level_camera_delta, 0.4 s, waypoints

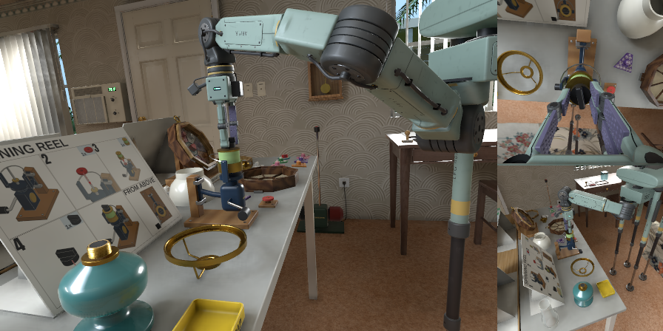R -61 86 780, -1 100 0, 21 0 98, 33. Camera 306, -2 20 98, 100 8 0

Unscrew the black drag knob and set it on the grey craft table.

R502498500500390499467
